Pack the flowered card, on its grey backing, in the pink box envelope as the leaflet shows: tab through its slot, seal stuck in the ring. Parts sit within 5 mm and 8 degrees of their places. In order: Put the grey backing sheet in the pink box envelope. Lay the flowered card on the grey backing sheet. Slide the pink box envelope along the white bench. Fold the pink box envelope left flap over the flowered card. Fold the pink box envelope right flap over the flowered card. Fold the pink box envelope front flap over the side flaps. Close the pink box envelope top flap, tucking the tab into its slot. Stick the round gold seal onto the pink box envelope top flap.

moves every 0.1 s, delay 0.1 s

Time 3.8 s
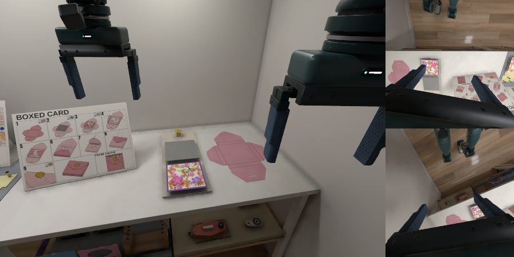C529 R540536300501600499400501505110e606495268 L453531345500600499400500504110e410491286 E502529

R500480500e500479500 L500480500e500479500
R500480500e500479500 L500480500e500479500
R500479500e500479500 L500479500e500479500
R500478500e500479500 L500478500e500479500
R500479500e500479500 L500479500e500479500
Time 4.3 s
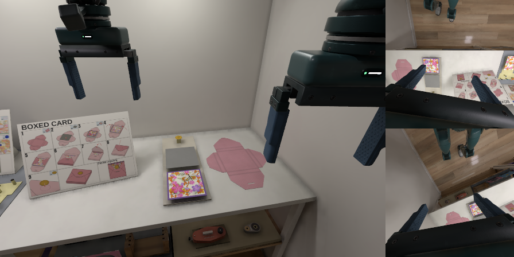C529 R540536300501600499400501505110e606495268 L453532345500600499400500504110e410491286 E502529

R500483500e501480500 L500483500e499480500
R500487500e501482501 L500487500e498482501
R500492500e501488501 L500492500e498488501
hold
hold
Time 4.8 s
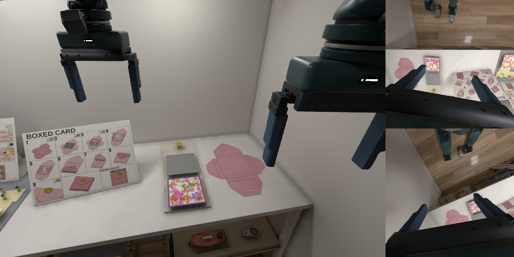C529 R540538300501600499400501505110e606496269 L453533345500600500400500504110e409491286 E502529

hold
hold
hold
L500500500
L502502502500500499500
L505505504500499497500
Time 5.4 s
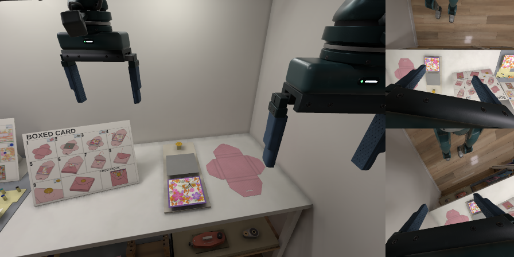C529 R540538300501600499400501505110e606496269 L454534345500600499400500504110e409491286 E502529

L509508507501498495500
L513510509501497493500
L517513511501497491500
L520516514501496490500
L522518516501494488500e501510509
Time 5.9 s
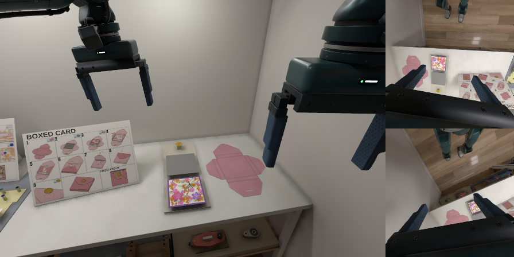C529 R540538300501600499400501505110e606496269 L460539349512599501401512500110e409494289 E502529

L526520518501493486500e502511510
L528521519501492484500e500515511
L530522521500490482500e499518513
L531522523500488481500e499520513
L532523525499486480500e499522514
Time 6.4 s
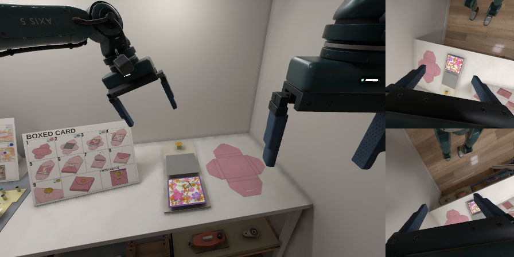C529 R540538300501600499400501505110e606496269 L474550359538592505409538485110e409501295 E502529

L532523526499485478500e499524514
L530523528498482477500
L527523531497480476500
L523523534496478476500
L518525536495475475500
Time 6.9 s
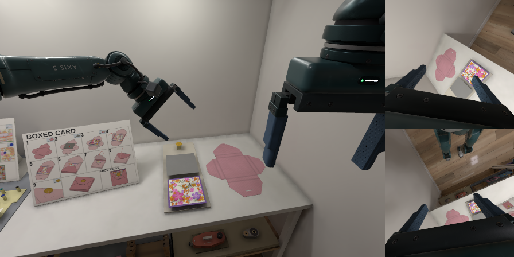C529 R540538300501600499400501505110e606496269 L490562374567572519439568458110e409514302 E502529

L513527537493472474500
L508528536490469473500
L504527534483465469500
L501523529475462463500
L499518523469463459500
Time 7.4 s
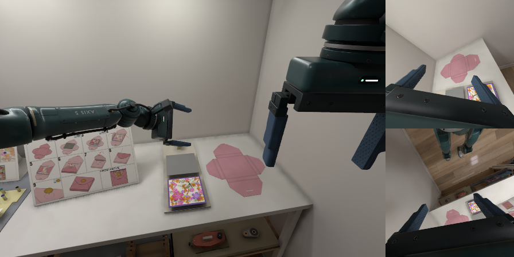C529 R540538300501600499400501505110e606496269 L495576392576542549509568427110e409533307 E502529

L499513516466466456500
L497510512465470456500
L494510510465472456500
L491511509465473456500e498527496
L488516507465473455500e498525495
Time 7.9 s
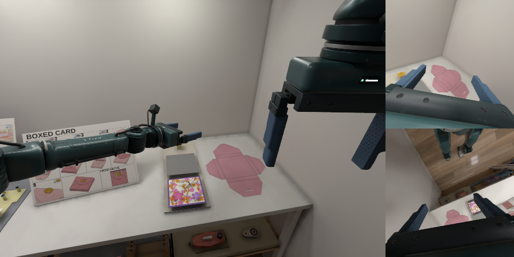C529 R540538300501600499400501505110e606496269 L493583400566524572575482437110e409549307 E502529

L484518506466473455500e498525494
L481523504467473456500e498526493
L479527502468473457500e498523493
L478530500469473458500e498523492
L478531497471472459500e498522491
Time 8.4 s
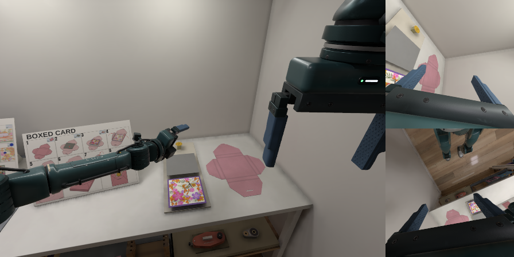C529 R540538300501600499400501505110e606496269 L484594402545527585543410506110e408562304 E502529

L477533494472472461500e499522491
L478534491474472463500e498519491
L477535489475472465500e498517491
L478534487476472467500e497514491
L478533485477473470500e496511492
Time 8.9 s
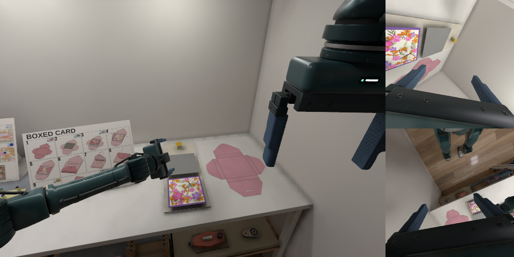C529 R540538300501600499400501505110e606496268 L472612397524545586464422551110e406573299 E502529

L479532484479474473500e495507493
L479528485480476475500e494502495
L480525485481477477500e493498497
L480523485483478480500e492495498
L481520486484479483500e492493499
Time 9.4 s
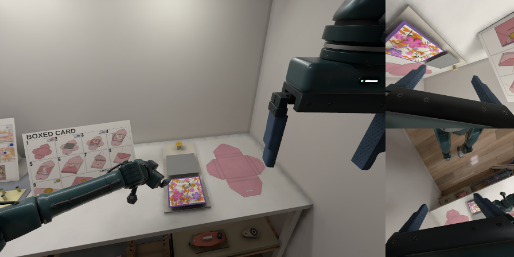C529 R540538300501600499400501505110e606496269 L461627389514566573415470543110e404576296 E502529

L481515488486481485500e492491499
L483513489487483486500e492491499
L484511490489485489500e493491499
L487509492491487491500e494493499
L489506493493489493500e495493500
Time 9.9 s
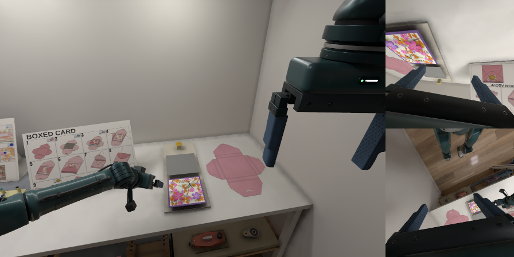C529 R540538300501600499400501505110e606496269 L452634383510579561401501516110e400572295 E502529

L492505495495492495500
L495502496496495497500
L497502498498497498500
hold
hold
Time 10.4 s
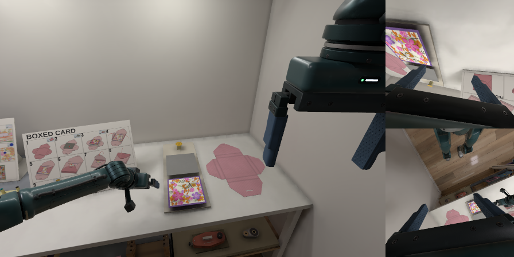C529 R540538300501600499400501505110e606496269 L448636381510582556400509504110e398570295 E502529

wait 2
R499501500
R496502500499500502500
R492503501498501504500
R488505501497502506500
R483507501496503508500
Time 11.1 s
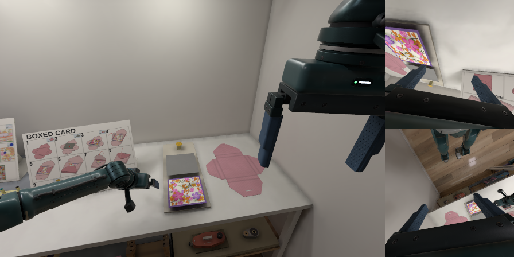C529 R537539300497600497400497506110e606496269 L448636381510582556400508505110e398570295 E502529

R478508501495503511500
R474508501494504513500e500512513
R471508500492505514500e499515516
R468507500490507516500e498517517
R464506500489508517500e498518517
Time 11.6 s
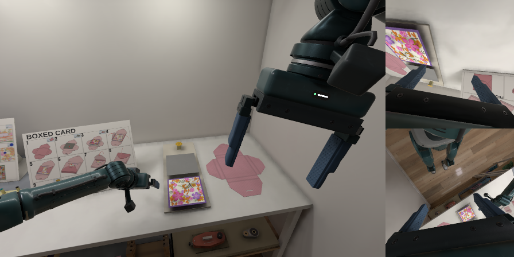C529 R524543300475596487404477515110e606501275 L448636381510582556400508505110e398570295 E502529

R461504501487509519500e498521518
R460501501485511520500e498524519
R459498503482513521500e499527518
R459495505480515522500e498529517
R460493509478516523500e498534517
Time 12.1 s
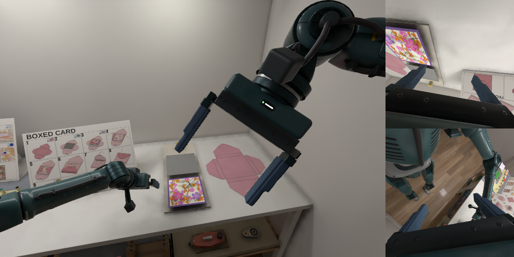C529 R504544301441576472422454542110e604512285 L448636381510582556400508505110e398570295 E502529

R461489513475518523500e498536516
R465487519472519523500e498539514
R469487526470521523500e497542512
R474488533468522522500e497542509
R480491540464523522500e497545507
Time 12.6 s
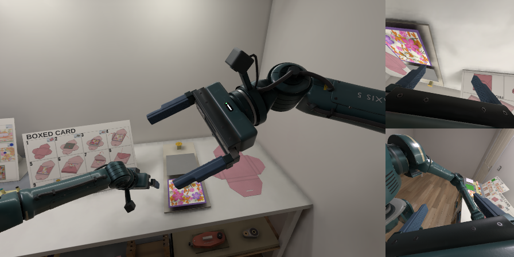C529 R485539311408530473463462585110e603531293 L448636381510582556400508505110e398570295 E502529

R487495548462524522500e495549504
R494500556460526522500e495551500
R502505563457527522500e494549497
R511510569455529523500
R519512572456529523500
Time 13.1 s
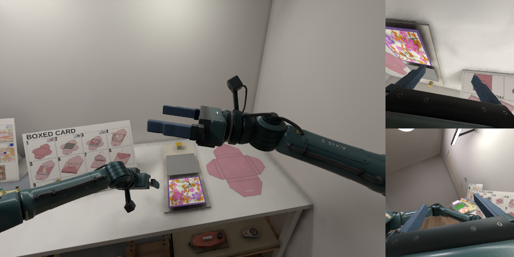C529 R481538339402486514510527596110e600555294 L448636381510582556400508505110e398570295 E502529

R527514571458529524500
R533517568459529524500
R538521561461528523500
R541525554461527524500
R542532547461526526500
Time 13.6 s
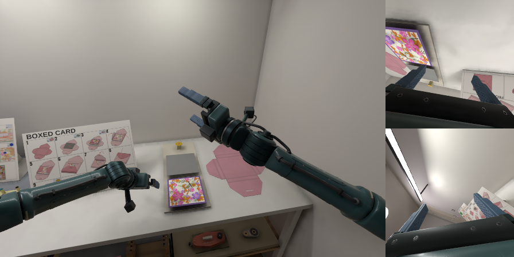C529 R497547373433484573521589540110e594574292 L448636381510582556400509505110e398570295 E502529

R541539540460526528500
R538548533458525532500
R531558525455526539500
R520566516455526543500
R507568507458525543500
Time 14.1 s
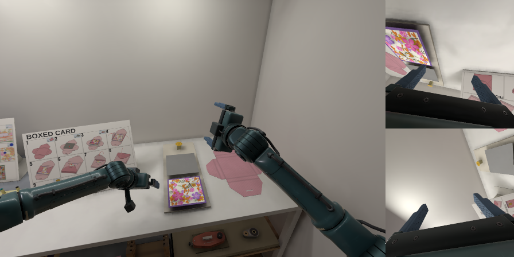C529 R515572391471524593465588467110e581587290 L448636381510582556400508505110e398570295 E502529

R496566500462524541500
R489561494467523537500
R486558490471522531500
R485555488474521525500
R485550487478519519500e474506493
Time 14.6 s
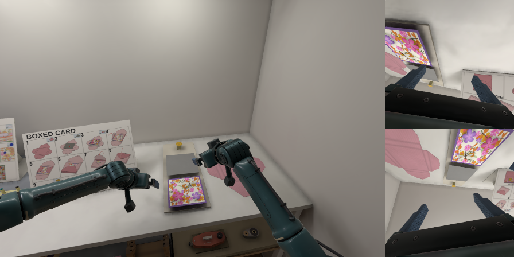C529 R512605389478562575410517460110e559597286 L448636381510582556400508505110e398570295 E502529

R488545486482518514500e479505494
R492541486485517509500e483504494
R495536487488515505500
R497530489491513501500
R499526491493511500500
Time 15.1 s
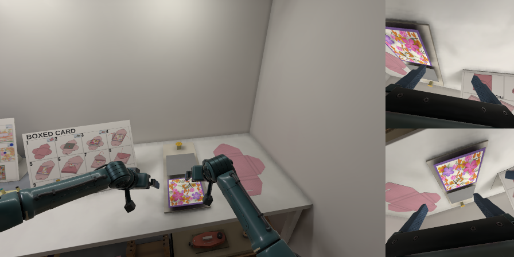C529 R507627382485578561401490489110e548600283 L448636381510582556400508505110e398570295 E502529

R500520493496509499500
R501515494497507499500
R501511495498505499500
R500507497498504499500
R500504498
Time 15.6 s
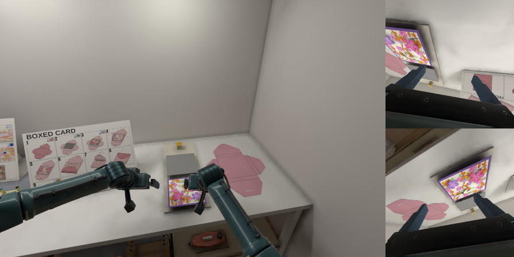C529 R507636378495582557400491503110e544601281 L448636381510582556400509505110e398570295 E502529

Re503500501
hold
hold
hold
B502499501
B510494504
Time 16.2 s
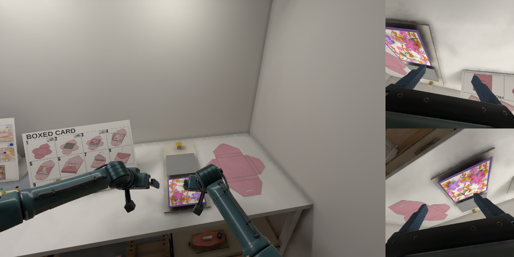C529 R507636378496582556400492505110e544601281 L448636381510582556400509505110e398570295 E502529

B520488509
L501501501499500500500 B531481514
B540476519
B548472522
B554469525
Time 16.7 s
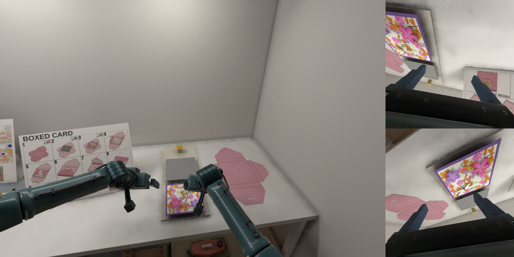C529 R507636378496582556400492505110e544601282 L449636381510582556400509505110e398570295 E502529

B558467526
B558467527
B557467526
B554469525
B549472523
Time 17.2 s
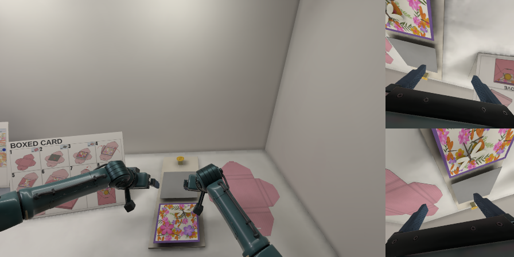C529 R507636378496583556400492505110e544601281 L448636381510582556400509505110e398570295 E502529

B541476519
B533480515
B522486510
B511493506
hold
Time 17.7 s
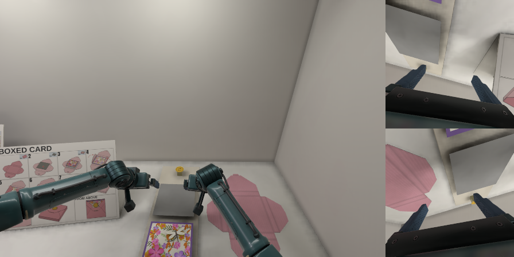C529 R507636378495583556400491505110e543601281 L448636381510583556400509505110e397570294 E502529

hold
hold
hold
hold
hold
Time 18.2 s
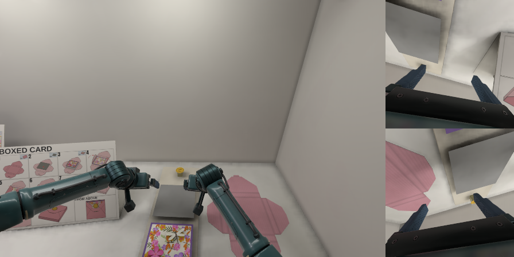C529 R507636378496583556400492505110e544601281 L448636381510582556400509505110e398570295 E502529

E497503
E482518
E462539
E448553
E454548
hold
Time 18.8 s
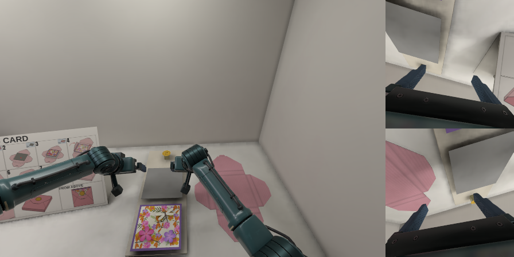C536 R490634379489583555401492493110e537598287 L431633375503582556401509493110e391568284 E496536

hold
hold
hold
hold
hold
R500501500500500500460 L500501500500500500460
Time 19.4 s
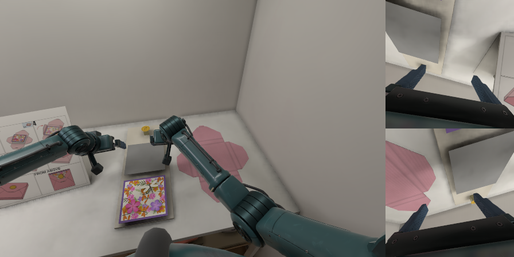C542 R475632379484583554402492483110e532596292 L417631369497582557402509483110e386566274 E490542

R499504500500500500460 L502504501500500500460
R499508500500500500460 L504509501500500500460
R499511501500500500460 L505511502500500500460
R499511501500500500460 L505512502500500500460
R498511501500500500460 L505512502500500500460
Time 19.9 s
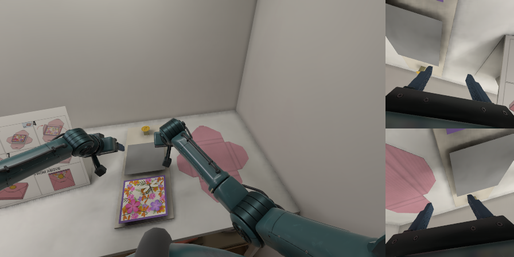C542 R475635379484583554402492483078e531596292 L418635370497582557402509483076e388567275 E490542

R498510500500500500460 L505512501500500500460
R499511500500500500460 L505511502500500500460
R499511501500500500460 L505511502500500500460
R499511501500500500460 L505511502500500500460
R499510501500501500463 L505511502500500500464
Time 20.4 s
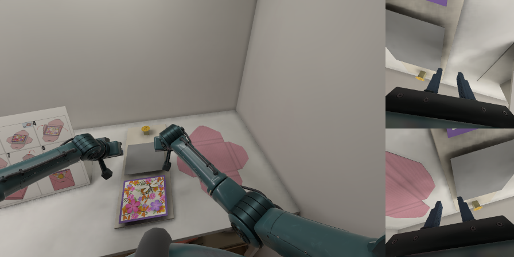C542 R474641380484583554402492483033e530596292 L421641370498583556402509483031e391571276 E490542

R499511501 L505511502
R498511501 L506511502
R495511500 L506512502
R493511499 L508512501
R492508498 L508508501
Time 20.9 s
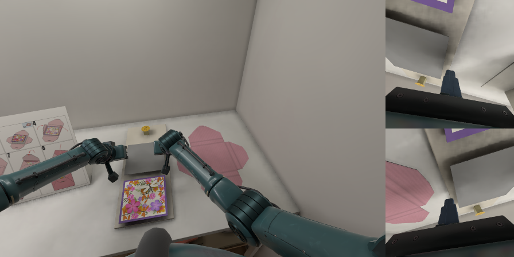C542 R472647380484583554402492484000e529595292 L424647371498583556402509483000e395574278 E490542

R494503499 L506503501
R495501499 L505500501
R496500499 L504500501
R496500499 L504500501
R496500499500499501500
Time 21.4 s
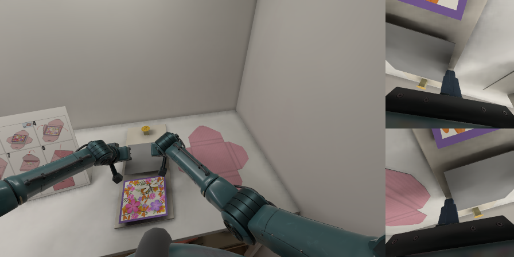C542 R470648380485583554402492484000e526594293 L426649372497583556402508483000e397575279 E490542

hold
hold
R504488499 L512487501
R514477500 L522477501e499491506
R529480501 L536479502501500499500e508494511
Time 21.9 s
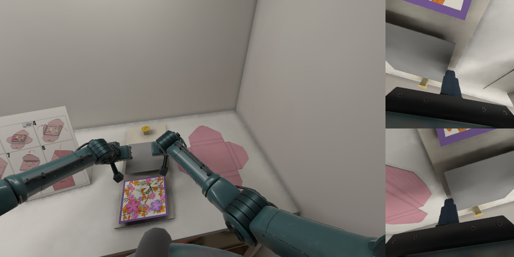C542 R472645379485583554402492484000e528595292 L428646372496583556402508482000e398575279 E490542

R540492502500499501500 L548492502
R546499503 L554498502500500499500
R547500503500498501500 L555499502
R546499503 L554499502500500499500
R547499503 L555499502e536504515
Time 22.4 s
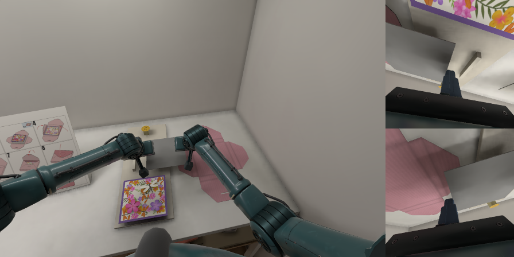C542 R495642381484582554402492483000e543602289 L451642373495582556402508481000e407576285 E490542

R547500503500499501500 L555499502500500499500e537502514
R547500503 L555498502e539502513
R546501503500499501500 L554499502500500499500e542502510
R546503502500498501500 L554501502e545501508
R543507502 L551506502e546502505
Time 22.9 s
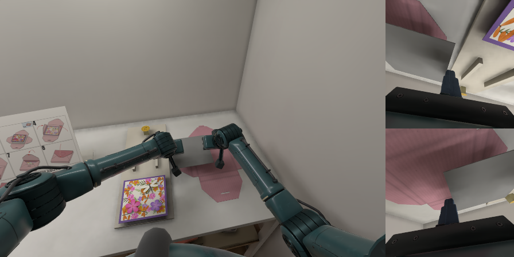C542 R520642383483582554402492482000e559605286 L476643374494583556402507480000e426577292 E490542

R539512502 L547512501e547502502
R535516502 L543515501501500498500
R531517501 L539516501
R519513500 L527511500
R507506500 L515504500
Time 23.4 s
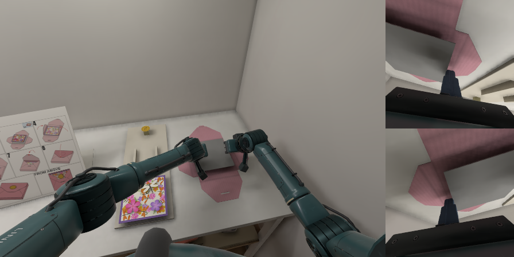C542 R540649384483582554402492481000e571604283 L496650375495583556403508479000e450578292 E490542

hold
L505499500500501499500
hold
hold
hold
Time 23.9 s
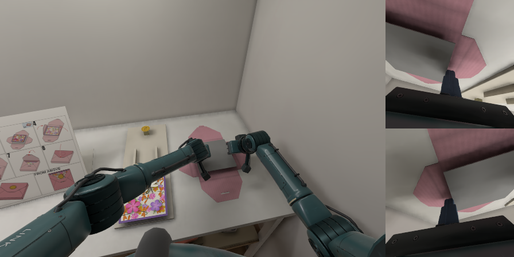C542 R541650384483582554402492481000e572604283 L497650375494583556403508479000e455578292 E490542

R497504498500500501500 L504504499
R497508496500501501500 L504508499500502499500
R497509496 L505508499
R497506498 L504505499
R499503500 L502502499
R501501500 L500500499
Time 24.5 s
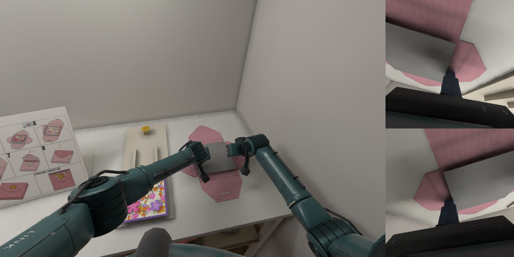C542 R541653383483582554402492482000e572605282 L497654375495583556402508480000e457579291 E490542

R503499501 L498498499
R505498501 L495498499
hold
R502499500
R501500500
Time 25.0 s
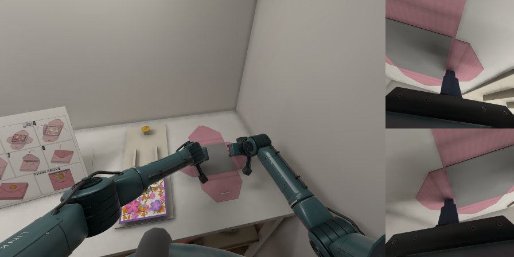C542 R543653384483582554402491482000e573604282 L496653374496583556402509481000e453580291 E490542

hold
hold
hold
R497481498 L495481497
R491465494499500500500 L489465492
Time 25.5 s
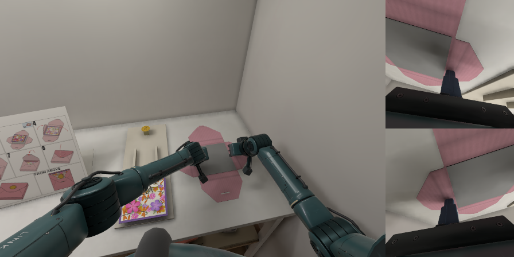C542 R543652383482582554402491482000e573604282 L496653374496583556402509481000e453580291 E490542

R479470484 L475470483e446496504
R467489474499500499500 L464490474499501500500e442502496
R460500468498500499500 L457500470498501500500e441505489
R459501468e486510486 L456502469e445505484
R459501468498500500500 L455502468498500500500e447502480
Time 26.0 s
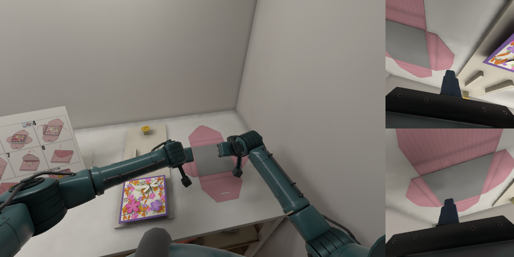C542 R529642372483583552402492482000e570607277 L481643363497583556402509481000e427579291 E490542

R460501469 L456502468e450499478
R460501469498500500500 L456502468498500499500
R459500469 L456502469498501499500
R459501468499500500500 L456502469498501500500
R459501468499501500500 L456502468498500500500e460490470
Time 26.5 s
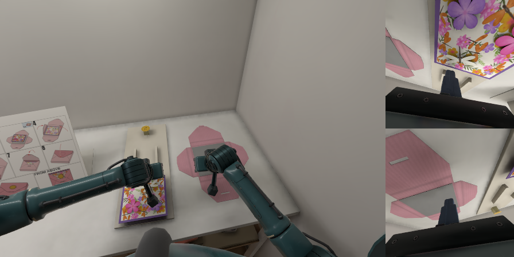C542 R507642356483585551402491482000e561611270 L458643347498584554402509482000e401579279 E490542

R460501469498501500500 L457501469498500500500e462487469
R460501469498500499500 L457502469e465486467
R460504469e478502490 L457505469498500500500e467486465
R462506471499500500500e487500497 L459507471e472486466
R475505480e495500502 L473506481
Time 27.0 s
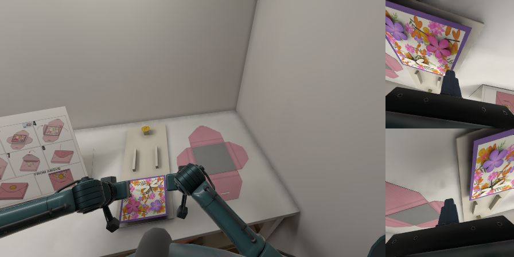C542 R486644340484586549402492483000e549613263 L435644331498586551402509482000e382573262 E490542

R490503492499500500500 L488503492
R498502499
hold
hold
L500500500
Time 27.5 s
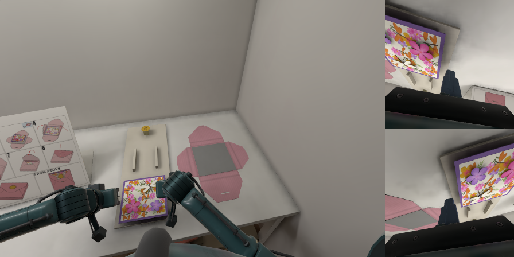C542 R481645336484586548402491483000e547613264 L430645327498586551402509482000e377571256 E490542

R500501500 L501501500500501500500
R494506498 L506506501
R489511497e498499503 L511511503499501500500
R489510498e498498505 L511509503
R493505500 L508504502
R494501499 L506501500
